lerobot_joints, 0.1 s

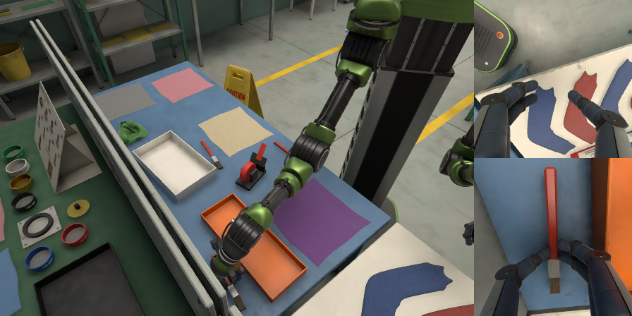R joints 23 47 47 -14 -56 -157, 727 -521 20, 0 0 -100, -74 67 0, 11, tips 0 -12 145, 12 14 146, -12 16 146. L joints -16 5 131 -33 -95 -150, 502 180 131, 15 8 -99, 85 49 17, 45, tips 0 32 145, 12 -31 147, -12 -31 147. Torso joints 548. Base. Camera 1064 -371 944, -67 -20 -72, -26 97 -3
{"right_j1.pos": 23.1, "right_j2.pos": 46.6, "right_j3.pos": 47.3, "right_j4.pos": -14.4, "right_j5.pos": -56.2, "right_j6.pos": -157.0, "right_grip.pos": 9, "right_thumb_x.pos": 0.0, "right_thumb_y.pos": -12.5, "right_thumb_z.pos": 144.7, "right_index_x.pos": 11.5, "right_index_y.pos": 14.5, "right_index_z.pos": 146.2, "right_middle_x.pos": -11.5, "right_middle_y.pos": 16.4, "right_middle_z.pos": 146.4, "left_j1.pos": -16.0, "left_j2.pos": 5.5, "left_j3.pos": 130.6, "left_j4.pos": -33.4, "left_j5.pos": -95.4, "left_j6.pos": -149.8, "left_grip.pos": 36, "left_thumb_x.pos": 0.0, "left_thumb_y.pos": 31.7, "left_thumb_z.pos": 145.1, "left_index_x.pos": 11.5, "left_index_y.pos": -30.8, "left_index_z.pos": 146.6, "left_middle_x.pos": -11.5, "left_middle_y.pos": -30.8, "left_middle_z.pos": 146.6, "t1.pos": 547.7, "forward.pos": 0.0, "left.pos": 0.0, "turn_left.pos": 0.0}

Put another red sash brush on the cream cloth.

{"right_j1.pos": 23.1, "right_j2.pos": 45.9, "right_j3.pos": 51.3, "right_j4.pos": -13.9, "right_j5.pos": -59.3, "right_j6.pos": -157.9, "right_grip.pos": 0, "right_thumb_x.pos": 0.0, "right_thumb_y.pos": 0.9, "right_thumb_z.pos": 138.5, "right_index_x.pos": 11.5, "right_index_y.pos": 2.7, "right_index_z.pos": 141.4, "right_middle_x.pos": -11.5, "right_middle_y.pos": 3.9, "right_middle_z.pos": 141.6, "left_j1.pos": -16.0, "left_j2.pos": 5.4, "left_j3.pos": 130.6, "left_j4.pos": -33.4, "left_j5.pos": -95.4, "left_j6.pos": -149.7, "left_grip.pos": 36, "left_thumb_x.pos": 0.0, "left_thumb_y.pos": 32.0, "left_thumb_z.pos": 145.2, "left_index_x.pos": 11.5, "left_index_y.pos": -30.7, "left_index_z.pos": 146.7, "left_middle_x.pos": -11.5, "left_middle_y.pos": -30.7, "left_middle_z.pos": 146.7, "t1.pos": 547.7, "forward.pos": -0.1, "left.pos": 0.0, "turn_left.pos": 0.0}
